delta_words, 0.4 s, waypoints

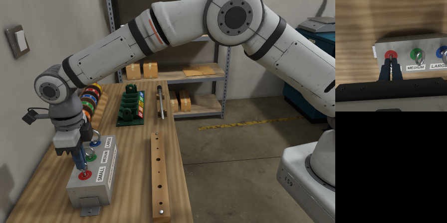R -242 410 449, 0 100 0, -8 0 100, 4. Base. Camera 535, -2 50 86, 100 4 0

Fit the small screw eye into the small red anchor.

R down 3 cw 10 close 4 B500500500
